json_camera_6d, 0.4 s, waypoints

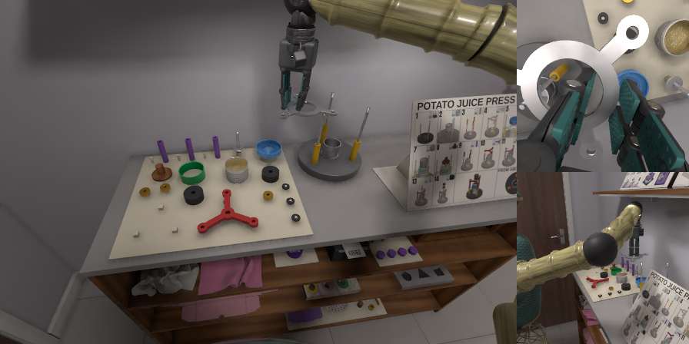R 94 -190 633, 0 76 65, -92 -25 29, 26. Base. Head -3 41. Camera 525, 0 -75 -66
{"arm": {"position": [0.094, -0.190, 0.633], "rotation": [-0.385, 0.603, -0.698, -0.923, -0.254, 0.290], "gripper": 0.026}, "base": [0.000, 0.000, 0.000], "head": [-0.049, 0.719]}

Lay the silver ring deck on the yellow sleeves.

{"arm": {"position": [0.217, -0.226, 0.689], "rotation": [-0.394, 0.601, -0.696, -0.919, -0.260, 0.295], "gripper": 0.015}, "base": [0.000, 0.000, 0.000], "head": [-0.049, 0.718]}
